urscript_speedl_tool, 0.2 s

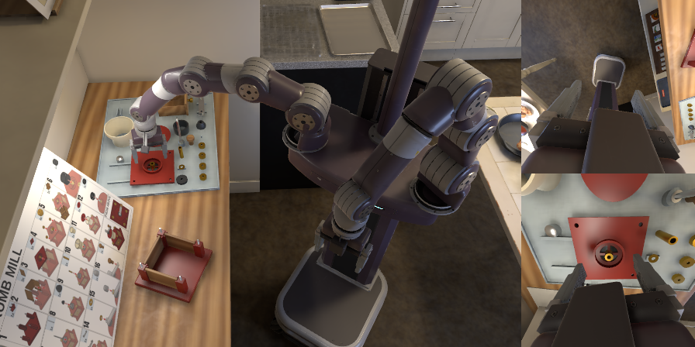R -380 1212 1043, -8 100 0, 95 8 30, 88. L 186 955 518, 0 100 0, -85 0 53, 94. Base. Camera 1292, 0 78 62, 100 0 0

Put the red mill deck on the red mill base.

speedl(in_tool([-0.001, -0.002, 0.003, 0.00, 0.00, 0.00]), a=5) # right
rq_move(15) # right
speedl(in_tool([0.000, 0.000, 0.000, 0.00, 0.00, 0.00]), a=5) # left
rq_move(0) # left
set_base([0.000, 0.000, 0.00])
